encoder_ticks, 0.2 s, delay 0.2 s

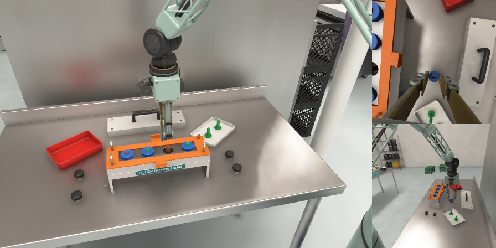R joints 47 39 102 0 39 -47, 553 -565 904, 0 1 -100, -1 -100 -1, 36. Torso joints 80. Base. Camera 674 234 1505, -19 -80 -57, -97 23 1
2586,2494,3213,2050,2490,1513,36,80,0,0,2048

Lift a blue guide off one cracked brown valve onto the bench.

2584,2503,3223,2047,2467,1517,0,80,0,0,2048
